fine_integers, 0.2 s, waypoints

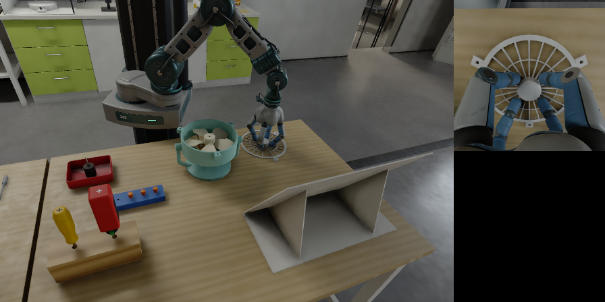R 150 529 22, 0 0 -100, 34 94 0, 51, tips 0 -35 157, 35 0 157, 0 35 157, -35 0 157. Base. Camera 1036 395 654, -78 -1 -62, -7 99 8
14968,52882,2152,5486,30921,-8,5101,0,-3500,15701,3518,0,15724,0,3500,15728,-3514,0,15722,0,0,0

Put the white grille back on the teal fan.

14967,52855,1990,5478,30921,-29,3778,0,-2807,15701,2893,0,15723,0,2714,15730,-2867,0,15720,5,22,-1
